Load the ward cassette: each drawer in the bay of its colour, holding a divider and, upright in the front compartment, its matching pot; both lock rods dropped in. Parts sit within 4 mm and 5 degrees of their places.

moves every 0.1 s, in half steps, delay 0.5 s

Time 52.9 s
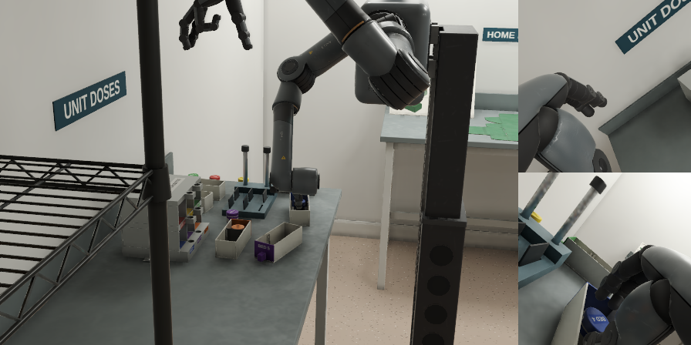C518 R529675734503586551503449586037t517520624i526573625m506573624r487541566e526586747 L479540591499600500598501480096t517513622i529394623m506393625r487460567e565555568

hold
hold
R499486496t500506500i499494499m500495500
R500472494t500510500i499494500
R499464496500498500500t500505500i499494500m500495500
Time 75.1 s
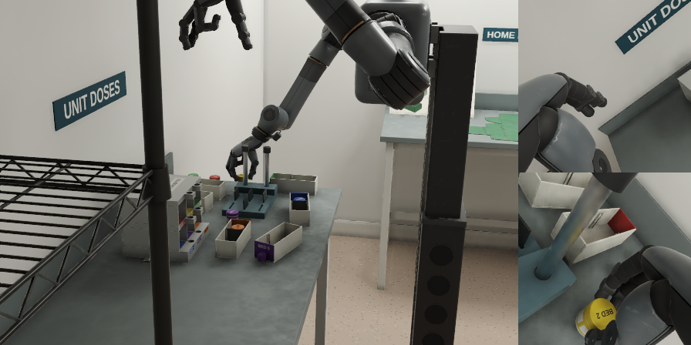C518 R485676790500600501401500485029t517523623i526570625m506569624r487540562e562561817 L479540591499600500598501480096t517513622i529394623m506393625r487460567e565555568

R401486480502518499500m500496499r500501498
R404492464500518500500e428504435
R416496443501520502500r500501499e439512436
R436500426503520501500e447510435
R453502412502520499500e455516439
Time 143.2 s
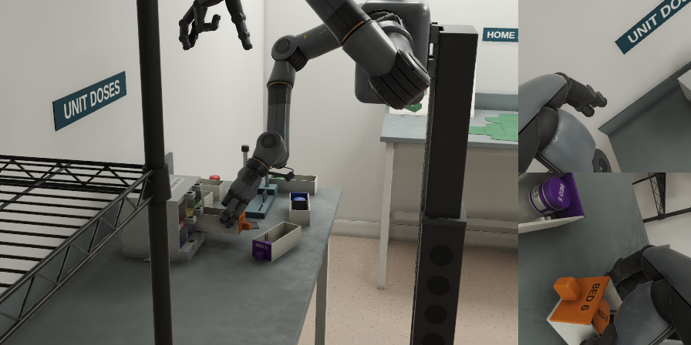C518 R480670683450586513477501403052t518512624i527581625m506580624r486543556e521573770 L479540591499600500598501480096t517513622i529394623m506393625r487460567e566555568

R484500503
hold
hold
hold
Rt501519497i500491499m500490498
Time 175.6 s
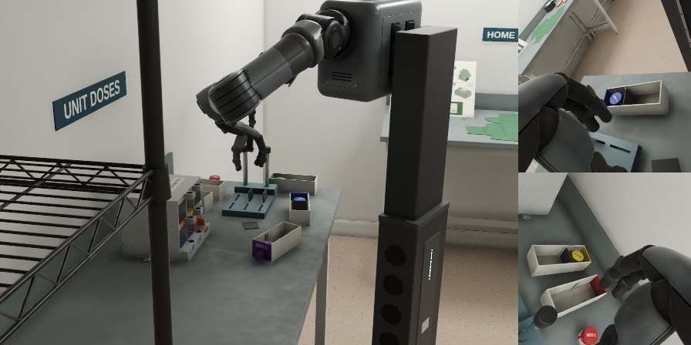C518 R482633781500600501405500467071t517503624i528591625m506591624r487540567e570535824 L490641711500600501419500442052t517488623i527419624m506419624r487460567e486575616

L500506500
hold
hold
Li500499501m500501500
Lt500506501i501493502m500510497
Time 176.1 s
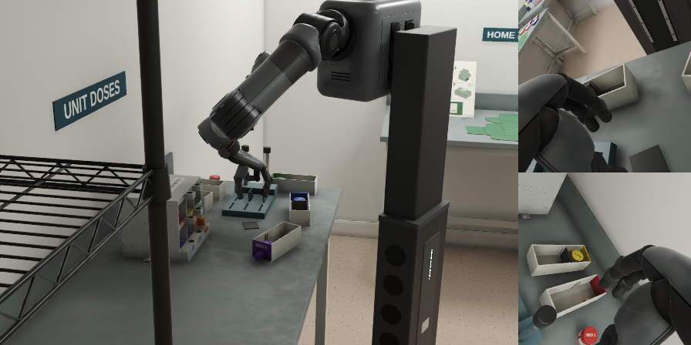C518 R482633781500600501405500467071t517503624i528591625m506591624r487540567e570535824 L493664711500600501406501465052t517488623i527419624m506419624r487460567e486586625

Lt500515501i502485501m500529480
Lt500521499i502483499m500534462
Lt500519498i502484498m500524458
Li501490498m500509472
Lm500501489
Lm500501495
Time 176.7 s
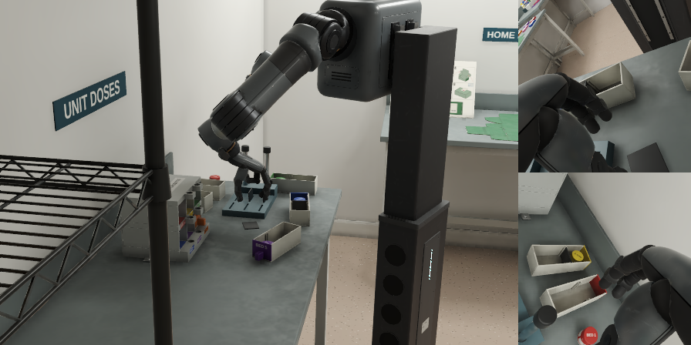C518 R482633781500600501405500467071t517503624i528591625m506591624r487540567e570535824 L493665711500600501406500467055t517491624i527414626m506425622r487460567e486587626

hold
Lt500491502i499505501
Lt500485502i499511501
Li499512501
Li499512496
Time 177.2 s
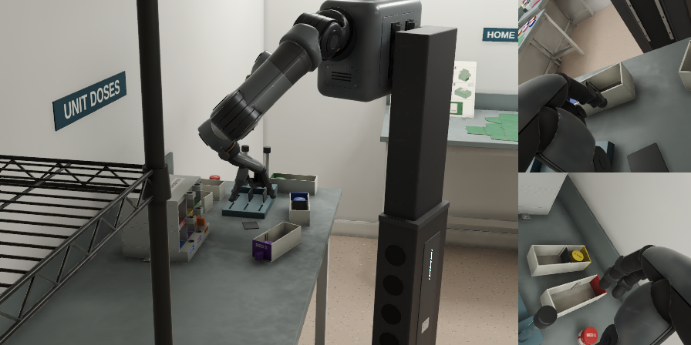C518 R482633781500600501405500467071t517503624i528591625m506591624r487540567e570535824 L493665711500600501406500467071t517513622i529395624m506456577r487460567e486587626

Lt500496500i499512490
Lt500501499i499509490
Lt500513497
Lt500502500i500502499
Lt500483501i499511499m500500498r500500498
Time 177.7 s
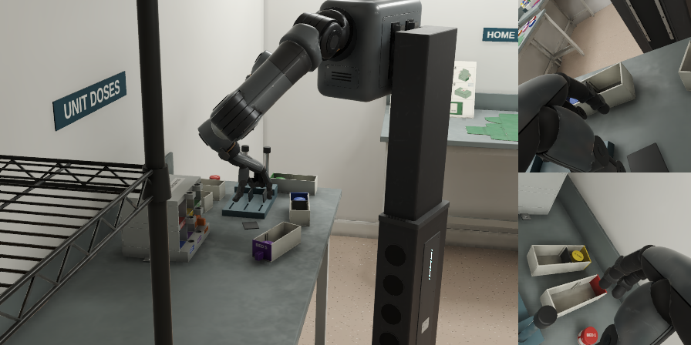C518 R482633781500600501405500467071t517503624i528591625m506591624r487540567e570535824 L493665711500600501406500467052t517500624i528407625m506457575r487460567e486587626

Lt500493500i500502497m500499500r500499500
Lt500496495m500500501r500500501
Lt500500491r500500501
hold
Lt500497493
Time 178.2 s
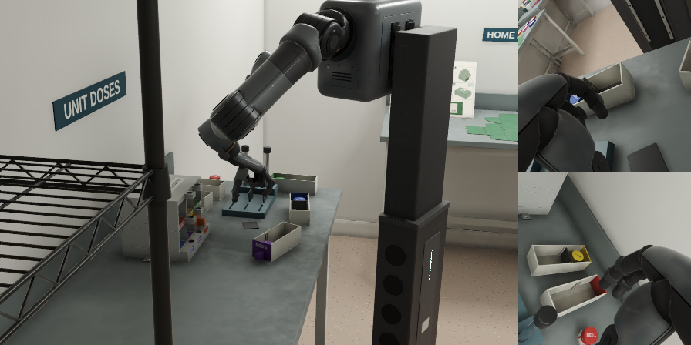C518 R482633781500600501405500467071t517503624i528591625m506591624r487540567e570535824 L493665711500600501406500467048t517503624i527419615m506457575r487460567e486587626

Lt500496493
Lt500490500i499509498m500500498r500500498
L500506500t500500499i500499500m500499500r500501500
L500518500t500500498i500498500r500500501
L500528500m500500501r500500501
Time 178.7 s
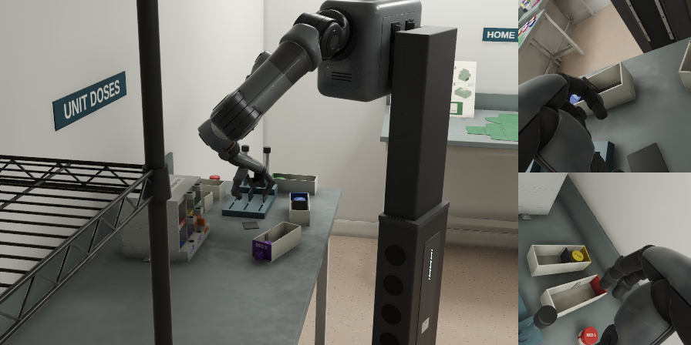C518 R482633781500600501405500467071t517503624i528591625m506591624r487540567e570535824 L493665711500600501406500467037t517492617i527420612m506456575r487460567e486587626

L500532500
L501532501499500501500
L501532501
L499532501
L500530500
L500522500
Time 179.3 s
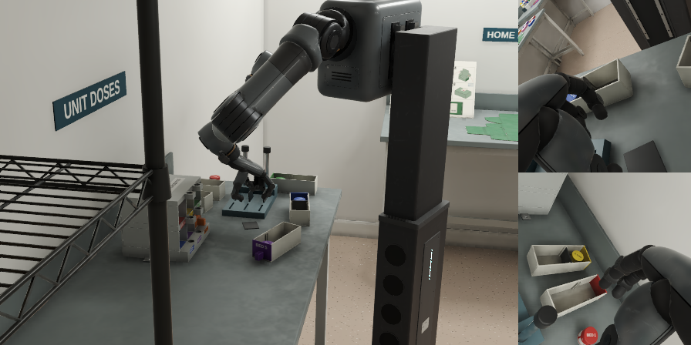C518 R482633781500600501405500467071t517503624i528591625m506591624r487540567e570535824 L492669711500600501406500467032t517487611i527421611m506456575r487460567e487588627

L500512500
hold
hold
hold
L499510499t500500499
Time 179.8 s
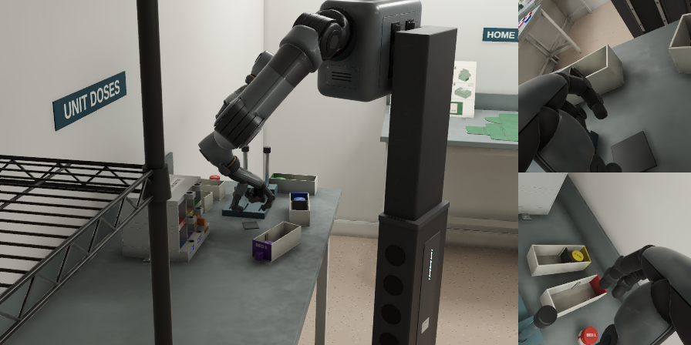C518 R482633781500600501405500467071t517503624i528591625m506591624r487540567e570535824 L492677711500600500406500467032t517487610i527420611m506456575r487460567e488592629

L496522498
L496528498
L497526500
L497524500
L500520500
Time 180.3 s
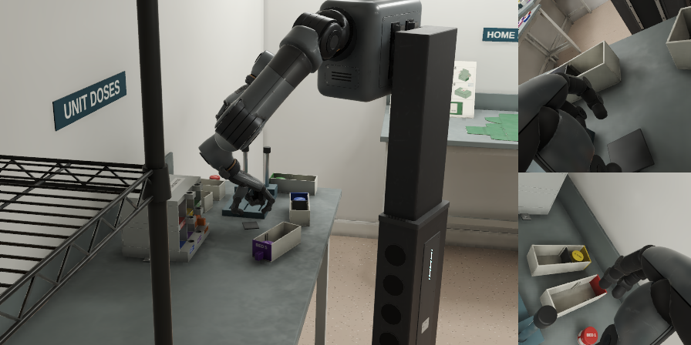C518 R482633781500600501405500467071t517503624i528591625m506591624r487540567e570535824 L492679711499600500406500467032t517487610i527420611m506456575r487460567e488593630

L501516501
L500512500
L500506500
L499504499
hold
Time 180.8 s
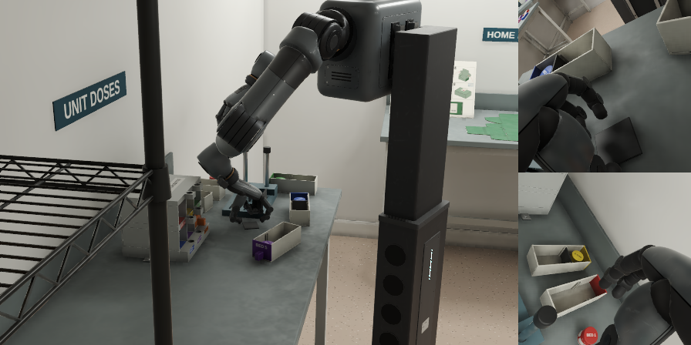C518 R482633781500600501405500467071t517503624i528591625m506591624r487540567e570535824 L491685711499600500406500467032t517487609i527420611m506456575r487460567e489595632

hold
Lt500495498i500505498
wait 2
Lt500496500i500505500
Lt500496500i500505500
Li500505500
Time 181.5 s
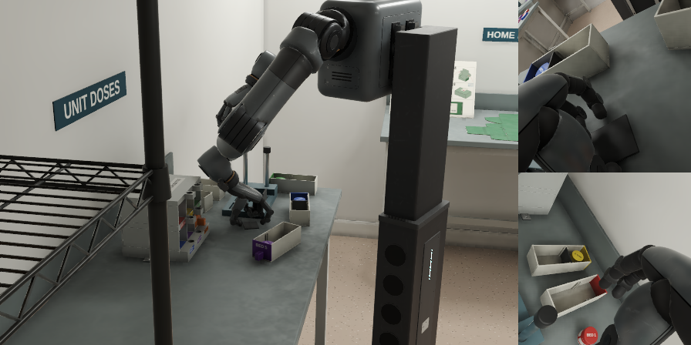C518 R482633781500600501405500467071t517503624i528591625m506591624r487540567e570535824 L491688711500600500406500467032t517487609i527420611m506456575r487460567e490596634

Lt500501500i500501500
Lt500499499i500503499m500500499r500500499
Lt501497499i500504498m500500497r500500497
hold
L500496500500498500500t501496499i500505499m500500497r500500497
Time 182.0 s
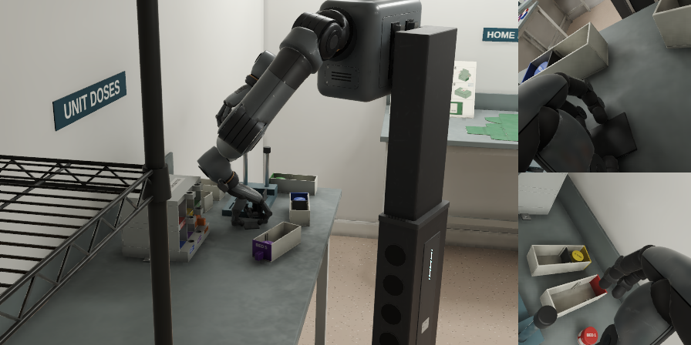C518 R482633781500600501405500467071t517503624i528591625m506591624r487540567e570535824 L491688711499600500406500467022t517480608i526428609m506456575r487460567e490596634

L500488500t500496499m500500497r500500497
L500482500m500500497r500500497
L499482499
L499476499m500500497r500500497
L500466500500502500500
L499450499500506500500
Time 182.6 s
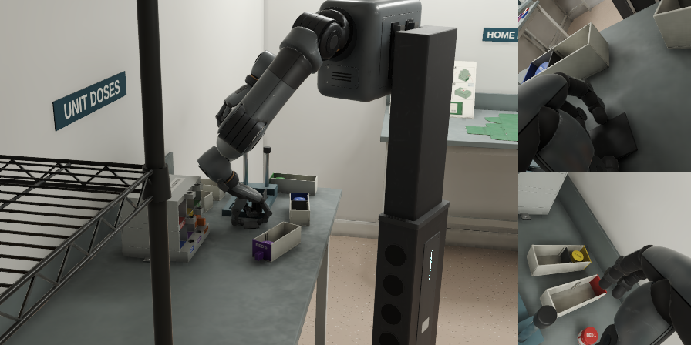C518 R482633781500600501405500467071t517503624i528591625m506591624r487540567e570535824 L491688711499600500406500466022t517481608i526428609m506456572r487460563e490596633

L496430498500510500500m500500498r500499499
L490412495500514500500
L485402492500516500500
L474400486500518500500
L460402480499518499500
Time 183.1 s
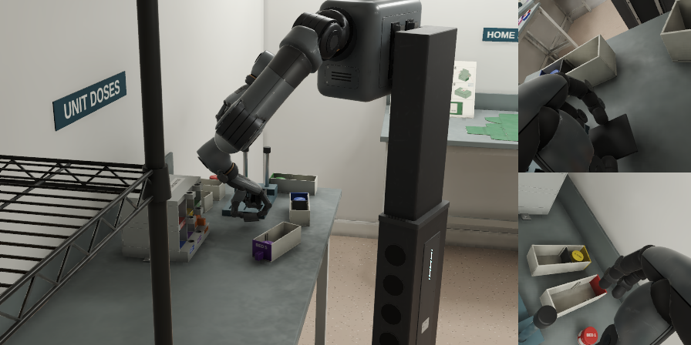C518 R482633781500600501405500467071t517503624i528591625m506591624r487540567e570535824 L491680711499600500406499467022t517480608i526429610m506456567r487460559e489593631

L446412474499518499500
L432424467499518499500
L422440463499518499500
L413458458499518499500
L413474458499516501500
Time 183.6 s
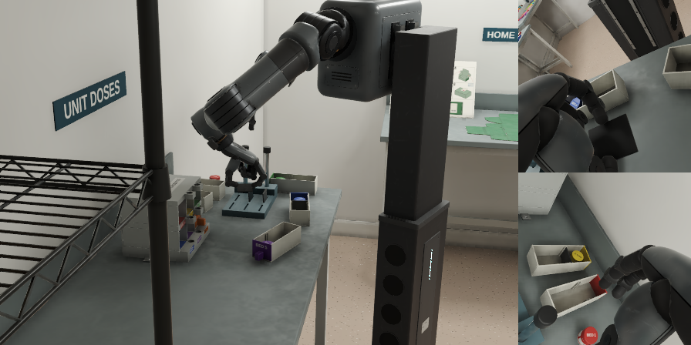C518 R482633781500600501405500467071t517503624i528591625m506591624r487540567e570535824 L487656709499600501402499480022t517480608i526429610m506456566r487459558e483583626

L424488461499514501500
L439502469500512500500
L461514481500508500500
L481516491
L494510497
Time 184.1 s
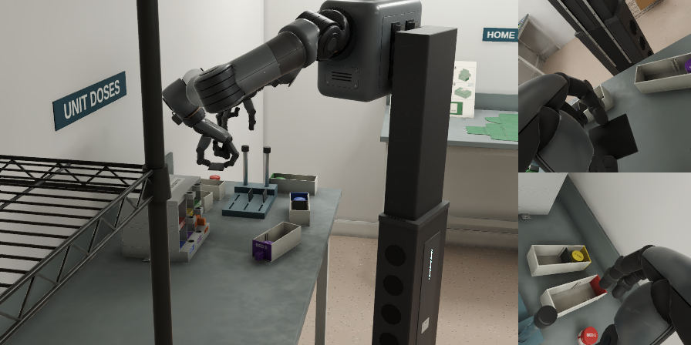C518 R482633781500600501405500467071t517503624i528591625m506591624r487540567e570535824 L467639699499600501400499497022t517480608i526429610m506456566r487459558e477571624

L501502499499500501500
L503500500
hold
L500504500
L500510500
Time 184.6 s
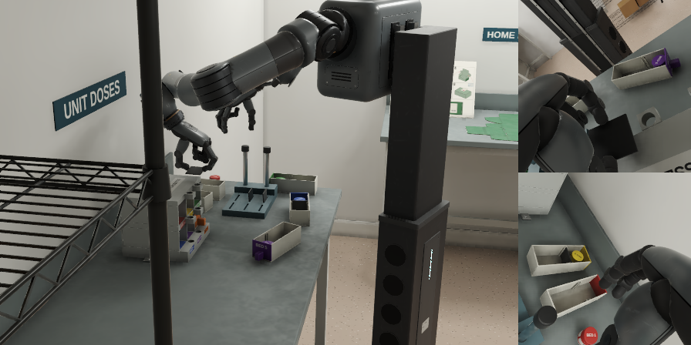C518 R482633781500600501405500467071t517503624i528591625m506591624r487540567e570535824 L455640693499600501400499504022t517480608i526429610m506456566r487459558e476570626

L501514501
L503516500
L503516500
L503516500500502500500
L501512501
